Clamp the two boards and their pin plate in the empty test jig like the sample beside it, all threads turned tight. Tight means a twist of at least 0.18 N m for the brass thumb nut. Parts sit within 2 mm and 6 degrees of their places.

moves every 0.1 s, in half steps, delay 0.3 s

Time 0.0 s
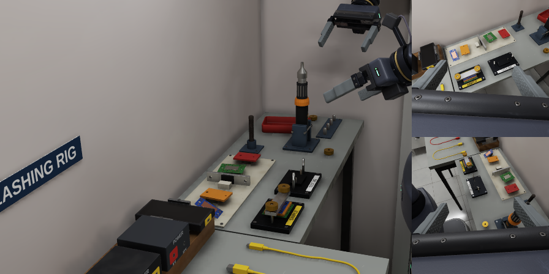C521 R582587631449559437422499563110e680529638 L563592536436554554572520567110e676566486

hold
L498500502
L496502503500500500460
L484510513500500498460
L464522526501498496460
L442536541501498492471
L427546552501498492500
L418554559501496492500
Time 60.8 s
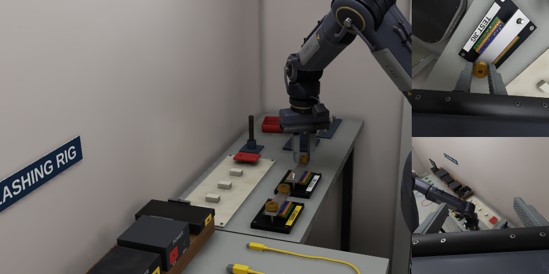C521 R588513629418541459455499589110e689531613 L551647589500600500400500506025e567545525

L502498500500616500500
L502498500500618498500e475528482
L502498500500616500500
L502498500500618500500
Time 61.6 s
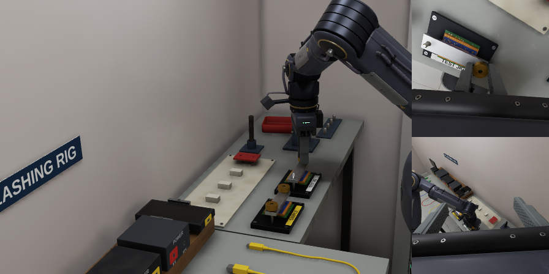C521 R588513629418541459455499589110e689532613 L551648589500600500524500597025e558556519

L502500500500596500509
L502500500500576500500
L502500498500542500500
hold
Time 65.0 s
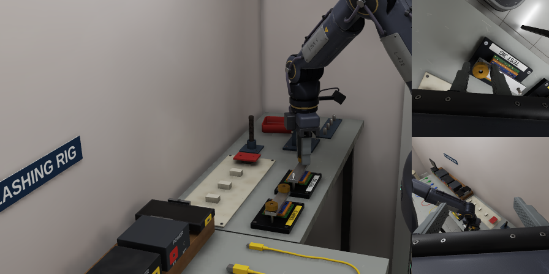C521 R588513629418541459455499589110e689532613 L551648589500600500531500405034e578538536

L502500498500382500500e517492520
L502500500500386500483
L502500500500400500500
L502498500498424502500
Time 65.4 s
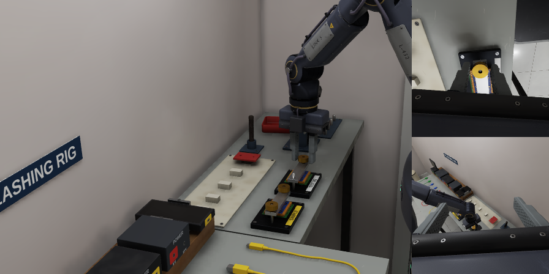C521 R588513629418541459455499589110e689532613 L551648589500600500593500463034e582536541

L502498498498458500500
L502500498500486500500
hold
hold
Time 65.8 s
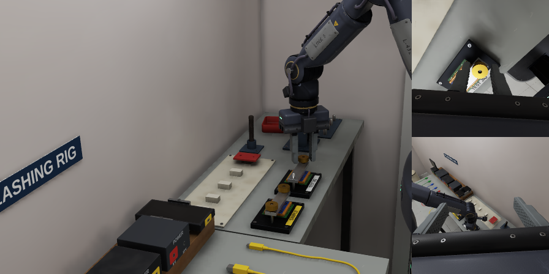C521 R588513629418541459455499589110e689532613 L551648589500600499596500529025e585535544

hold
hold
L502500498500530500500
L502500498500564500500
L502500498500592500500e480508477
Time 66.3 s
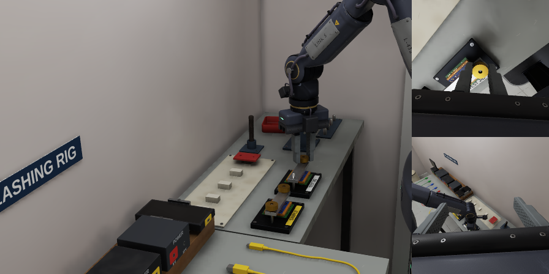C521 R588513629418541459455499589110e689532613 L551648589500600499595500531025e585535544

L502500498500606500500
L502500498500616500500
L502500498500618500500
L502500498500616500500
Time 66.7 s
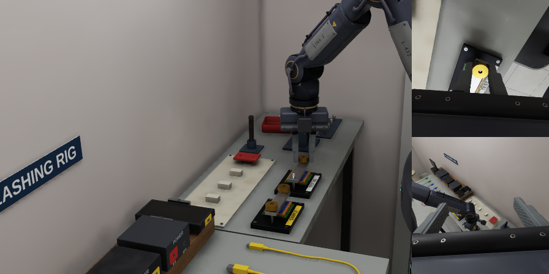C521 R588513629418541459455499589110e689532613 L551648589500600499595500470025e582536540

L502500500500618500500
L502500500500620500500e474514476
L502500500500616500500
L500500500500616500500
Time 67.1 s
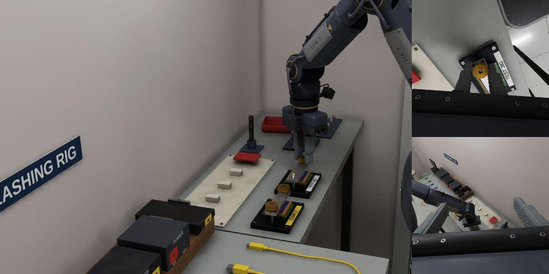C521 R588513629418541459455499589110e689532613 L551648589499600500536500407025e578538535

L500500500500618500500
L500500500500618500500
L502500500500618500500
L502500500500616500500
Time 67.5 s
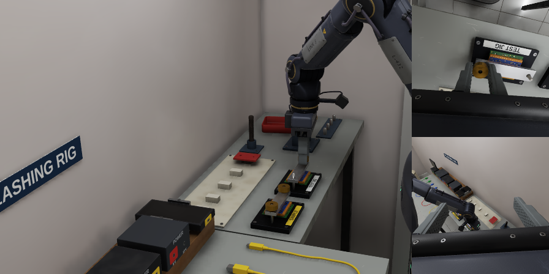C521 R588513629418541459455499589110e689532613 L551648589500600500451500413025e573541531

L502500502500618500500e475522480
L502500502500616500500
L502500502500618500500
L502500502500620500500
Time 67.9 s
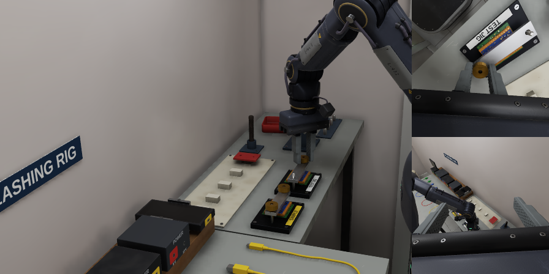C521 R588513629418541459455499589110e689532613 L551648589500600500402500483025e568545526

L502500502500618500500
L502500502500616500500
L504500501500616500500e475528482
L504500501500616498500
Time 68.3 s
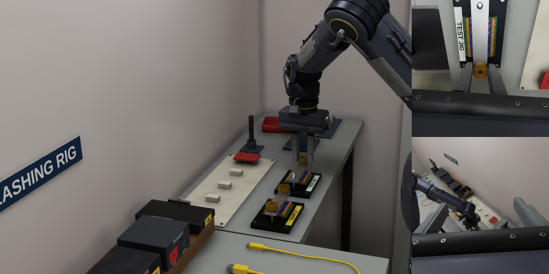C521 R588513629418541459455499589110e689532613 L551648589500600500425500566025e564549523

L504500499500616498500
L504500499500618500500
L504500499500618500500
L504500499500618498500e475534486
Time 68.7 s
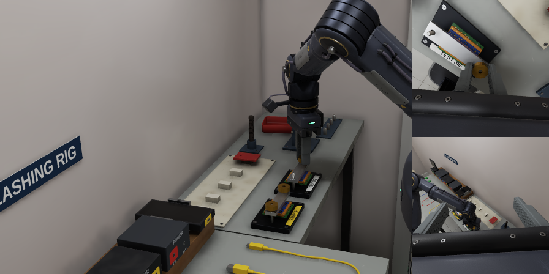C521 R588513629418541459455499589110e689532613 L551648589501600500502500600025e559555519

L504500499500616498510
L504500499500598500509
L504500499500576500500
L504500499500542498500
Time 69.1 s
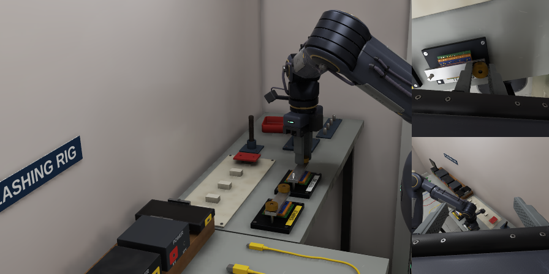C521 R588513629418541459455499589110e689532613 L551648589500600499578500562025e554561516

hold
hold
hold
hold
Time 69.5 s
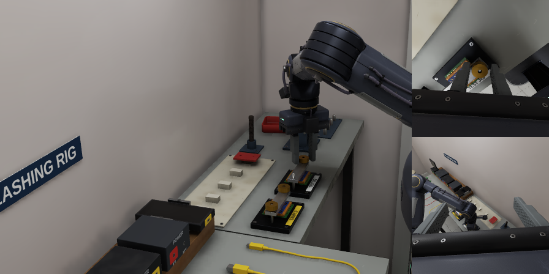C521 R588513629418541459455499589110e689532613 L552648589501600499595500530034e552564515

hold
L500498500500470502500
L500498500500438502500e507486503
L502498500500410500500
L502500498500394500500
L502498500500384500500
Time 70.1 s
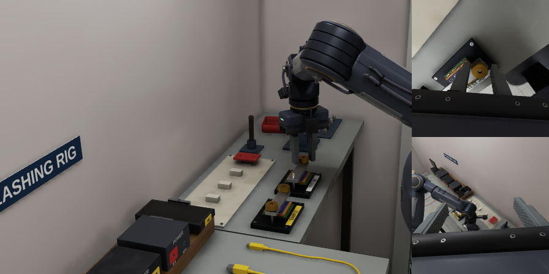C521 R588513629418541459455499589110e689532613 L551648589500600499589500545034e553562516

L504498499500382500500
L502498500500384500500e520476511
L502498500500384500500
L500498500500384500500
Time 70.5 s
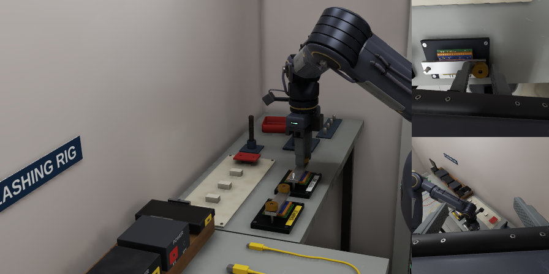C521 R588513629418541459455499589110e689531613 L551648589501600500529500596034e558556519

L502498498500382500500
L502500498500384500500
L502500500500382500500
L500498500500384500500e519482515
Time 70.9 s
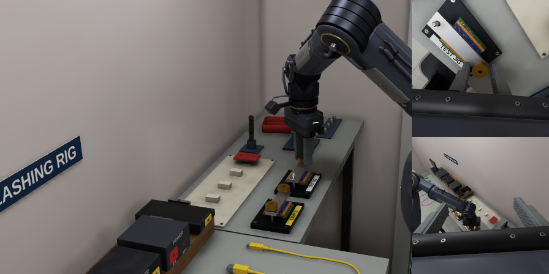C521 R588513629418541459455499589110e689532613 L551648589501600500445500584034e562550522

L502498500500380500500
L502498500500382500500
L502498500500382500500
L502498500500382500500
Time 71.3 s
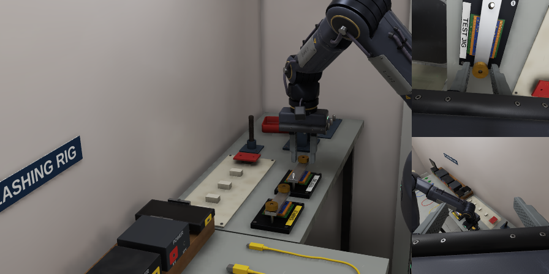C521 R588513629418541459455499589110e689532613 L551648589500600501401500511034e567546525

L502498500500382500500
L502498498500382500500
L502498498500386500500e515490516
L500498500500386500500
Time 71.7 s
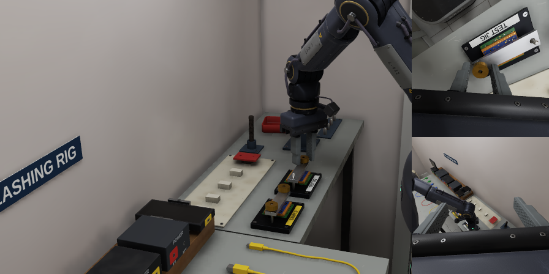C521 R588513629418541459455499589110e689532613 L551648589500600501430500429034e572541530

L500500500500384500500
L502500500500382500500
L502498500500384500500
L502498500500382500500
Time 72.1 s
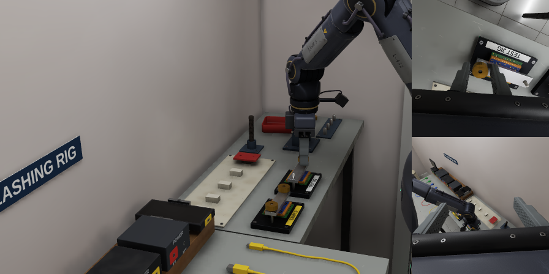C521 R588513629418541459455499589110e689532613 L551648589499600500510500400034e576539534

L502498500500384500500
L502498498500382500500
L502498498500384500483e517494520
L502500500500402500500
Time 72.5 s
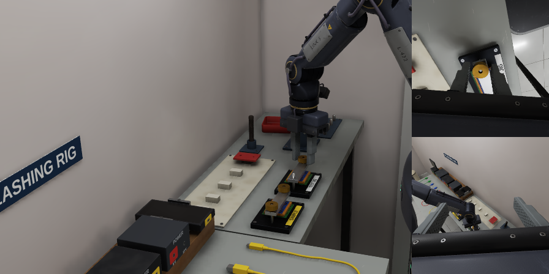C521 R588513629418541459455499589110e689532613 L551648589500600499583500444034e581536540

L502500500500426502500
L502500500500458502500
L502498498500486500500
hold
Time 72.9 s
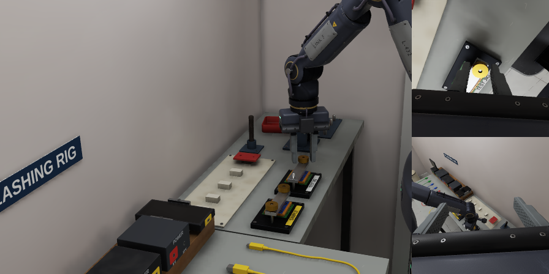C521 R588513629418541459455499589110e689532613 L551648589500600500598500519026e585535543

hold
L502498498500500500490
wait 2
L502500500500530500500
L502500500500562500500
L502500498500590500500
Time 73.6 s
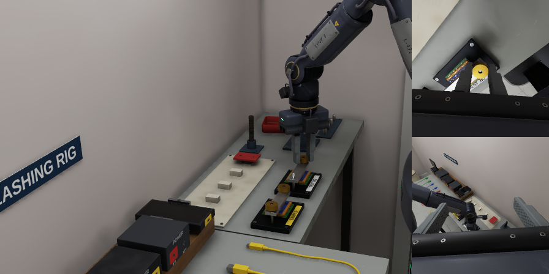C521 R588513629418541459455499589110e689532613 L551648589500600500595500531025e585535544

L502500498500610500500
L502500498500614500500e476510473
L502500498500616500500
L502500500500618500500
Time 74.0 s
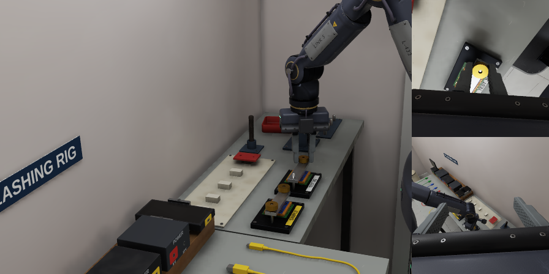C521 R588513629418541459455499589110e689532613 L551648589500600500598500479025e582536540

L502500500500616500500
L502500500500618500500
L502500500500616500500
L502500500500618500500e476516475
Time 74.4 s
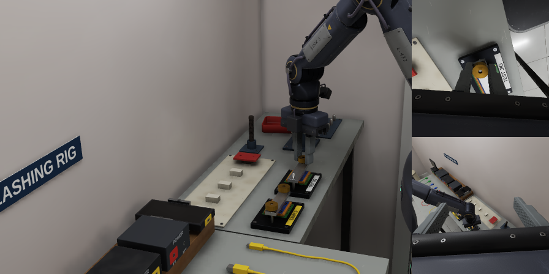C521 R588513629418541459455499589110e689532613 L551648589500600500546500411025e577538535

L500500500500618500500
L502500500500618500500
L502500500500614500500
L502500500500616500500
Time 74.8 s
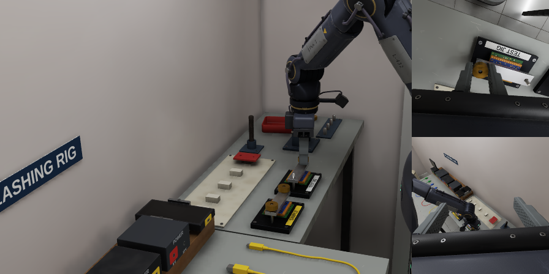C521 R588513629418541459455499589110e689532613 L551648589500600500460500408025e572541530

L502500500500618500500
L502500502500620500500
L502500502500618500500e475524480
L502500502500616500500
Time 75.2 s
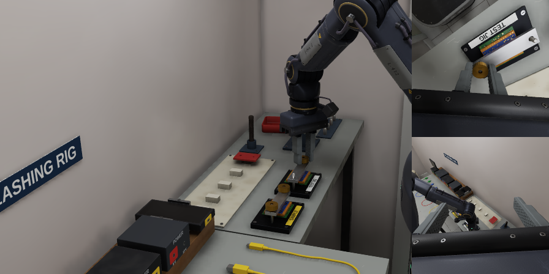C521 R588513629418541459455499589110e689532613 L551648589500600500404500471025e568545527

L502500502500618500500
L502500502500618500500
L502500500500618500500
L502500500500616498500e475528482
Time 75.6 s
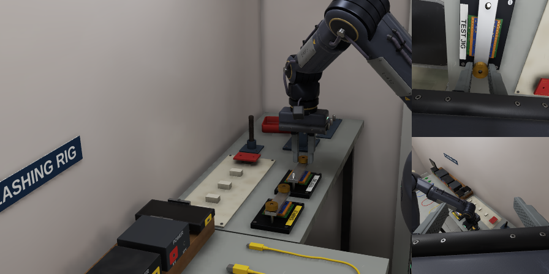C521 R588513629418541459455499589110e689532613 L551648589500600500417500556025e563549523

L504500499500620498500
L504500499500618500500
L504500499500618500500
L504500499500618500500e475534484
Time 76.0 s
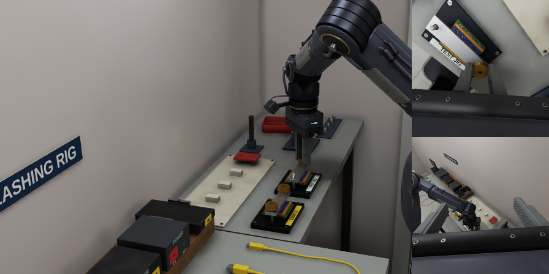C521 R588513629418541459455499589110e689532613 L551648589501600500492500600025e558555519

L504500499500612498510
L502500500500600498509
L502500500500578500500
L502500500500544500500
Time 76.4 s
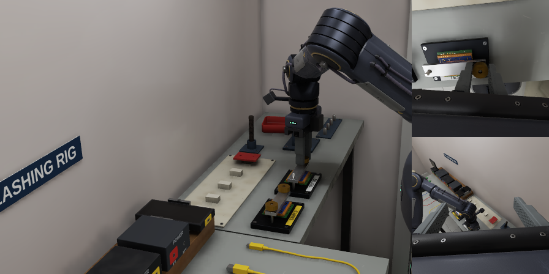C521 R588513629418541459455499589110e689532613 L551648589500600500571500570025e553562516

hold
L502498500
hold
hold
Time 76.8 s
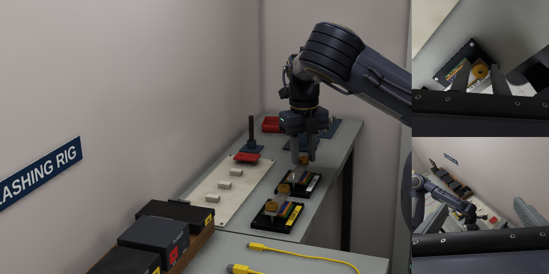C521 R588513629418541459455499589110e689532613 L551648589500600499595500530034e552564515

hold
L502498500500470500500
L502498500500438500500
L502498500500410500500e513480506
L502500500500394500500
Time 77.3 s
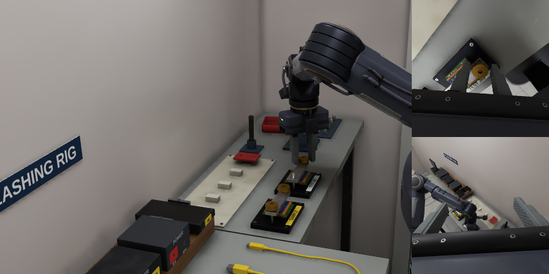C521 R588513629418541459455499589110e689532613 L551648589500600499592500538034e552564516

L500500500500384502500
L502498500500384502500
L502498498500382500500
L502498498500382500500e518476511
